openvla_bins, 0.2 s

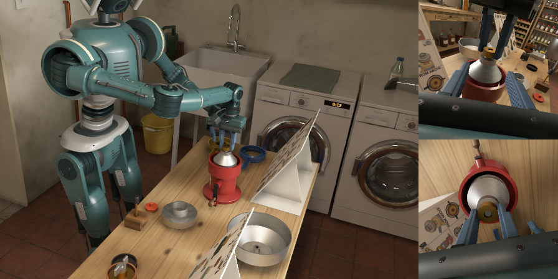R 64 22 1505, -7 89 46, -90 -25 35, 31. L 54 -7 1583, 11 55 -83, -99 -1 -14, 60. Base. Camera 914, 7 -89 -46

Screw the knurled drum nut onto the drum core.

128 128 128 128 133 130 47 128 128 128 128 128 128 140 128 128 128
